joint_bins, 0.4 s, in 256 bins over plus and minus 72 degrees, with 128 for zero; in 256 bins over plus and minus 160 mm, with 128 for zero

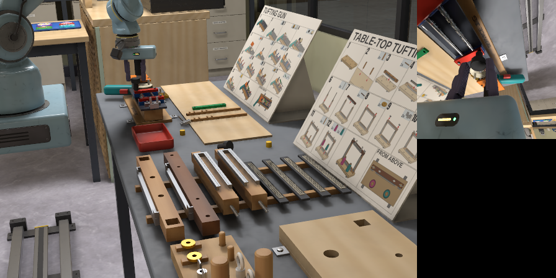R joints -27 33 9 131 -21 19 -29, 371 213 860, -1 1 -100, -96 27 1, 32. Torso joints 523. Base. Camera 177 -1373 1218, 24 91 -33, 96 -27 -4

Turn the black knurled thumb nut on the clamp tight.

141 129 141 129 100 132 83 64 128 128 128 128
